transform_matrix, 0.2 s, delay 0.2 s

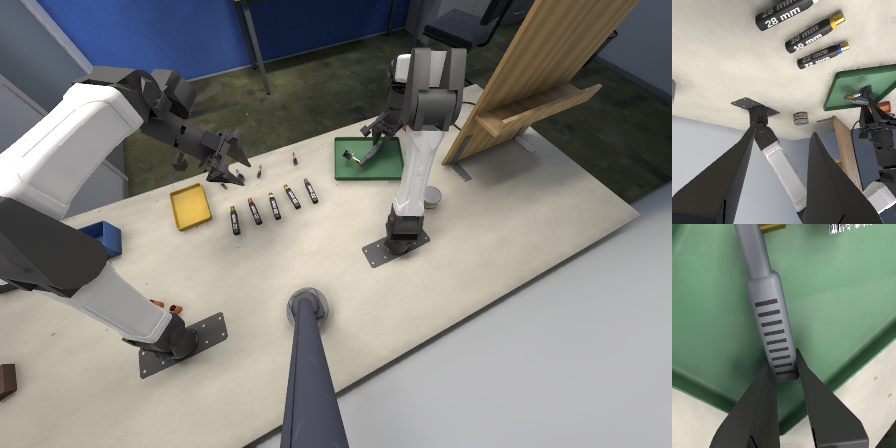R 392 -422 37, 5 6 -100, 89 45 7, 21. L 328 18 189, -28 -63 -72, 76 -61 24, 48. Camera -102 -28 626, 42 -20 -88, -43 -90 0
right matrix: -0.449 0.892 0.049 0.392 0.893 0.447 0.060 -0.422 0.032 0.070 -0.997 0.037; gripper: 0.021
left matrix: 0.589 0.757 -0.282 0.328 0.479 -0.609 -0.633 0.018 -0.651 0.238 -0.721 0.189; gripper: 0.048

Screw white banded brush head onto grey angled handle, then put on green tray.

right matrix: -0.450 0.891 0.060 0.396 0.893 0.447 0.053 -0.424 0.020 0.077 -0.997 0.029; gripper: 0.016
left matrix: 0.590 0.757 -0.282 0.328 0.479 -0.609 -0.633 0.018 -0.651 0.238 -0.721 0.189
